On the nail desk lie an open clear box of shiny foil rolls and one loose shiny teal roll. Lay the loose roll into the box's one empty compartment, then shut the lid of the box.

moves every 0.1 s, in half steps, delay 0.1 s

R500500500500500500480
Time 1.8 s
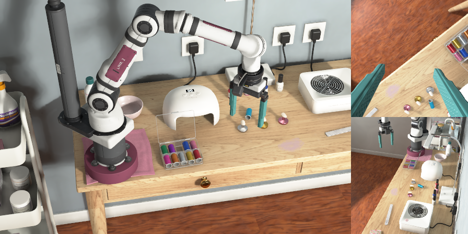C541 R548777566500600500418500557080

R501504510500504500500
R504510524500510500500
R507520546500518500500
R511528567500526500500
R514534583500532500500
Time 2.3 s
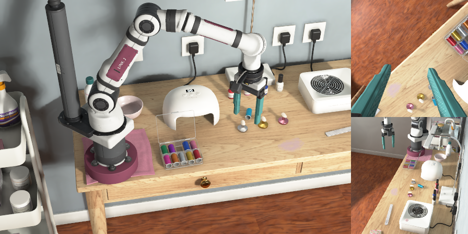C541 R550781575500600500426500567060

R514538591502536500500
R513540593502536500500
R515538595502536498500
R515538595502536498500
R515538593502538498500
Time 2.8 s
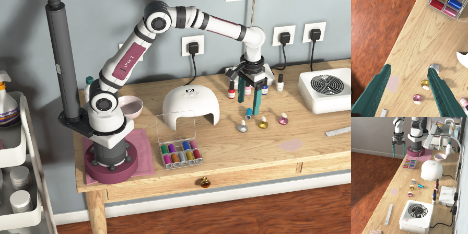C541 R553791599500600499451500587060

R515538593502538500500
R517538595502538500500
R515542595502536498500
R515544593504536498500
R514548589504536498500
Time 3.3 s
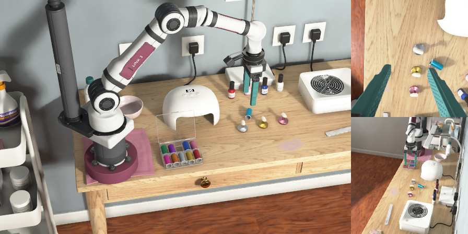C541 R557802623499600499482501598060

R514554585502538498500
R513562577502536498500
R513568565502534498500
R509562545504528498500
R506550526504522498500
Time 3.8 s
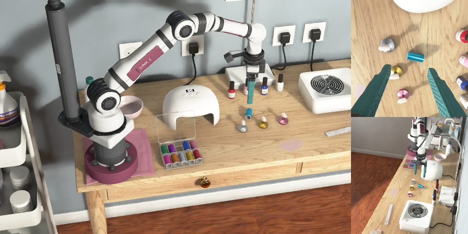C541 R560818641500600499513501599060

R503532510502514500500
R502514502
hold
R500500500
hold
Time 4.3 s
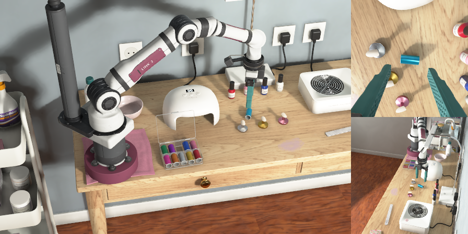C541 R560822642500600500519500598060

R500508500
R502520500
R502530502
R500536502
R500540502
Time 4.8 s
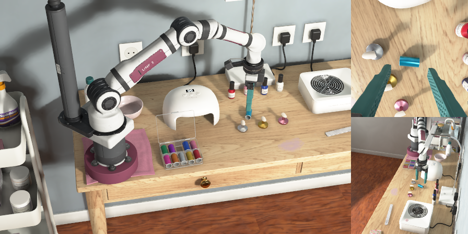C541 R560828643499600500519500598060

R500538500502502498500
R500534500
R500528500
R500518500
hold
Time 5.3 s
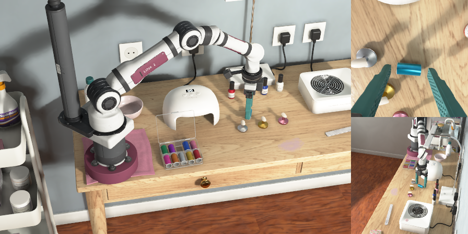C541 R560836643500600500520500598060

hold
R500498500500500500477
hold
hold
hold
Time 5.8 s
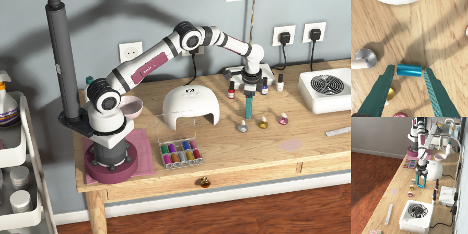C541 R560836643500600500520500598041

R500500500500500500494
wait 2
R496484496500498500500
R489464491
R477442480504494500500
R462430467506488502500
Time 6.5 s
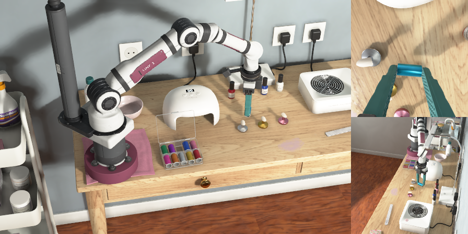C541 R558829641501600502518498598041

R444436448506484504500
R431454435506484504500
R423474425508486503500
R418488422508484503500
R418496422506484504500
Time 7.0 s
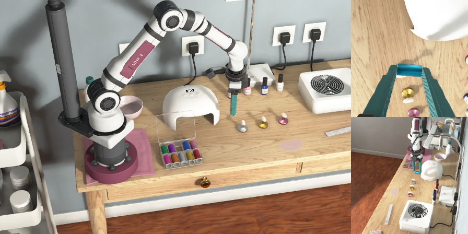C541 R541818624501599511504489599041

R418498422506484504500
R418498420506484504500
R418498420506484504500
R416498422506484504500
R417500426506484504500
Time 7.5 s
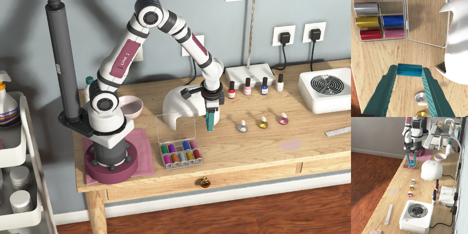C541 R520817604498598518490481598041

R413506438506484502500
R411512456506484502500
R427516481504488504500
R450516501502492504500
R474510506
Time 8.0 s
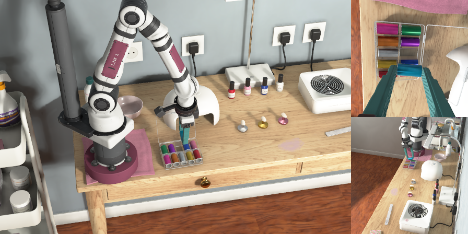C541 R501820596495597523479476595041

R490504503
hold
hold
R500510502500498502500
R500522506500498504500
R501528508498498504500
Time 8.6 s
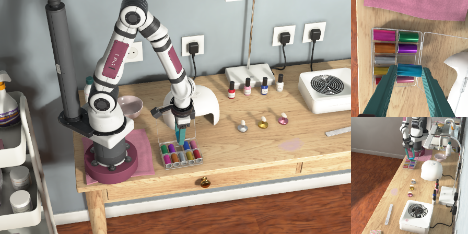C541 R499822596493597524478476595041

R500528506
R500528504500500502500
R500528500
R500524500
R500516500
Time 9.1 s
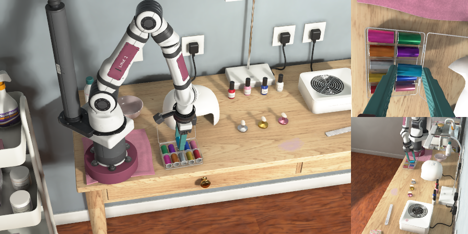C541 R499830597491597523478475594041

hold
hold
hold
R500500500500500500510
R500500500500500500504
R500492500
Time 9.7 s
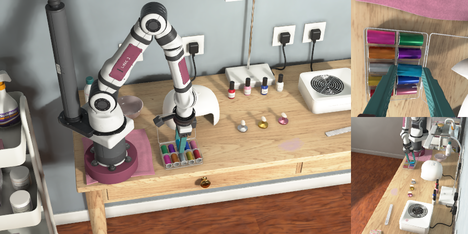C541 R499831597491597523479475595041

R500474500498500498500
R504452504496500498476
R511430509492500499500
R515418517490500499500
R520412525490500499500
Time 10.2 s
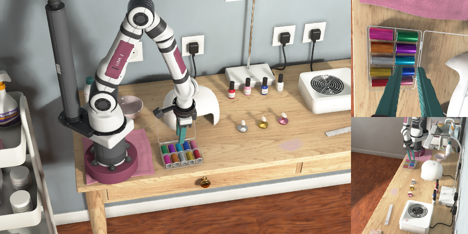C541 R501819599493598519478480596021

R517426541492500499500
R506450562492500499500
R497476566492500499500
R492494557494500500500
R493504539
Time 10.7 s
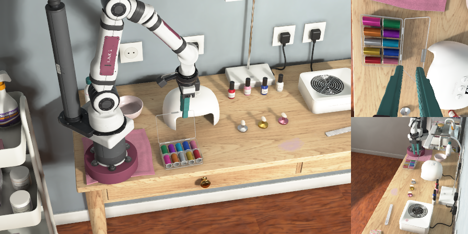C541 R503806611495599509478490597021

R495504518
R498500506502500500500
hold
R500500500
R500506500
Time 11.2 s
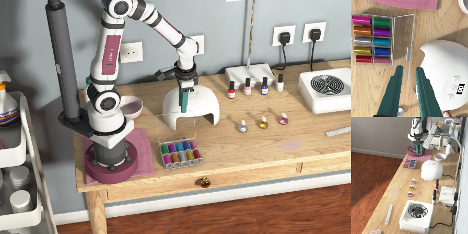C541 R502806615495599509478490597021

R500516502
R500524502
R498526500
R500522494
R503516488
